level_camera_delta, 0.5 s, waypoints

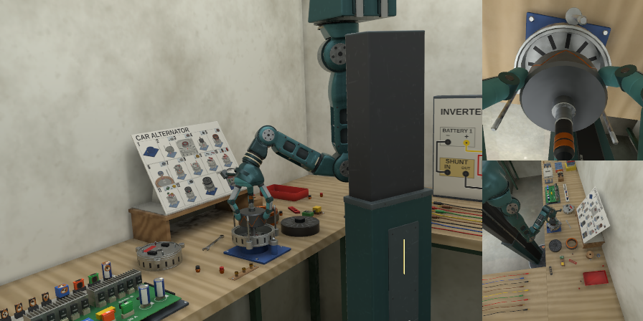R 6 424 1428, 1 100 0, 87 -1 49, 79, tips 0 -47 151, 42 24 152, -42 24 152. Base. Camera 552, -1 18 98, 100 6 0

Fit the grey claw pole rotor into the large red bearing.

R501502499500500500485t500542484i447470470m552471471 B500500500
